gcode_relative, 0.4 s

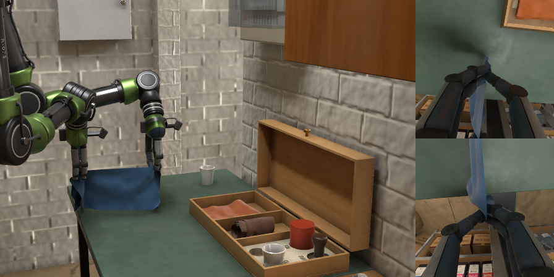R 278 133 143, 0 -1 -100, 1 -100 1, 0, tips 0 -7 145, 12 3 146, -12 3 147. L 499 132 148, -1 0 -100, 0 -100 0, 0, tips 0 6 145, 12 -3 146, -12 -4 147. Base. Camera 93 -1365 586, 35 91 -23, 93 -36 0

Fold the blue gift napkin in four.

T1 G91 G1 X2.6 Y-0.1 Z0.2 A0.0 B7.2 C-0.1 S0.0
T2 G91 G1 X0.0 Y0.0 Z0.0 A0.0 B0.0 C0.0 S0.5
